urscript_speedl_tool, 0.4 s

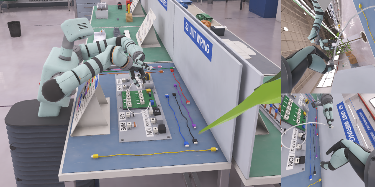R -8 586 1395, 33 94 -10, 62 -14 78, 17, tips 13 19 104, 12 60 105, 6 36 62. L 31 576 1551, 72 25 -65, 54 38 75, 2, tips 13 -29 104, 13 -49 105, 6 -38 53. Base. Camera 1660, -1 42 91, 100 2 0

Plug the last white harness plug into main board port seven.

speedl(in_tool([0.000, 0.000, 0.000, 0.00, 0.00, 0.00]), a=5) # right
rq_move(202) # right
set_thumb([0.000, 0.000, 0.000]) # right
set_index([0.000, 0.000, 0.000]) # right
set_middle([0.000, 0.000, 0.000]) # right
speedl(in_tool([0.074, -0.037, -0.127, 0.77, -0.08, 1.03]), a=5) # left
rq_move(255) # left
set_thumb([0.000, 0.000, 0.000]) # left
set_index([0.000, 0.000, 0.000]) # left
set_middle([0.000, 0.000, 0.000]) # left
set_base([0.000, 0.000, 0.000])
